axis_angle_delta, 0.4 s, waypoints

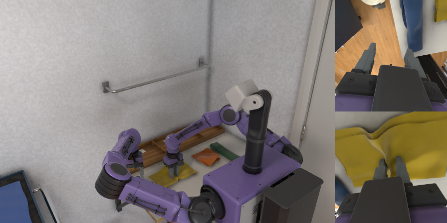R 529 9 14, 0 0 -100, 1 -100 0, 23. L 482 263 152, 0 0 -100, -42 -91 0, 64. Base. Camera -462 694 1001, 74 -49 -45, -57 -82 -3

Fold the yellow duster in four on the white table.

right position: -0.1 0.0 -0.3; rotation: -0.09 1.00 0.03 0.5; gripper: 1.8
left position: 0.1 0.0 0.0
